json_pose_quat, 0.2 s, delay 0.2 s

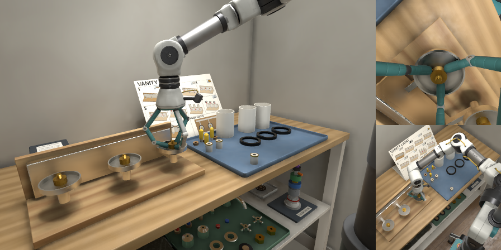R 520 -86 76, 0 0 -100, -21 98 0, 25, tips 0 -18 167, 18 7 168, -14 13 167. Base. Camera 36 349 369, 66 -69 -30, -73 -68 -3
{"arm": {"position": [0.520, -0.086, 0.076], "rotation": [0.000, 0.104, -0.995, 0.000], "gripper": 0.025, "thumb": [0.000, -0.018, 0.167], "index": [0.018, 0.007, 0.168], "middle": [-0.014, 0.013, 0.167]}, "base": [0.000, 0.000, 0.000]}

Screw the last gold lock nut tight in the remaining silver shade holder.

{"arm": {"position": [0.519, -0.087, 0.091], "rotation": [-0.001, 0.105, -0.994, 0.001], "gripper": 0.042, "thumb": [0.000, -0.027, 0.167], "index": [0.024, 0.014, 0.167], "middle": [-0.023, 0.015, 0.167]}}
